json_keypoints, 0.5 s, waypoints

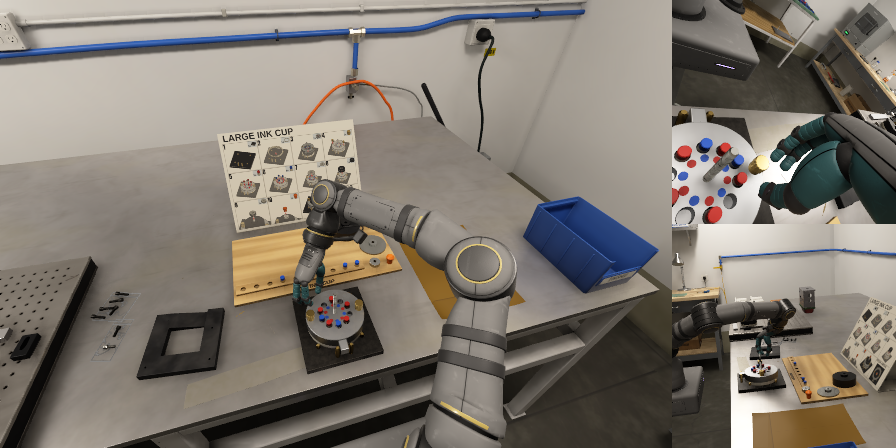R 436 72 106, -6 -5 -100, -62 79 0, 22, tips 13 22 104, 20 56 105, 6 57 105. Base. Camera 21 136 662, 73 -21 -65, -27 -96 0
{"arm": {"points": [443.2, 78.2, 225.6, 448.4, 55.5, 106.0, 422.6, 88.5, 106.0], "thumb": [12.8, 22.1, 104.1], "index": [20.2, 56.1, 105.3], "middle": [5.5, 56.9, 105.0]}, "base": [0.0, 0.0, 0.000]}

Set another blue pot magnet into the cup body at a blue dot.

{"arm": {"points": [554.0, 114.0, 194.3, 549.7, 93.3, 74.3, 553.9, 135.1, 74.3], "thumb": [13.0, 22.3, 104.0], "index": [20.2, 55.8, 105.3], "middle": [5.5, 57.1, 105.0]}, "base": [0.4, 0.1, 0.000]}
